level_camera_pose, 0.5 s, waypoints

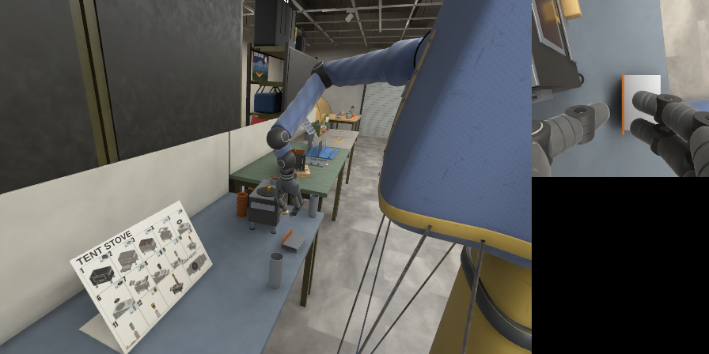R 130 541 1070, 13 96 23, 84 1 -54, 21, tips 0 -22 176, 15 21 178, -15 21 178. Base. Camera 721, 2 34 94, 100 -5 0
R533635517513596523584501446021t500500500i500500500m500500500 B500500500

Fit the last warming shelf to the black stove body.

R534666516513596524587501451021
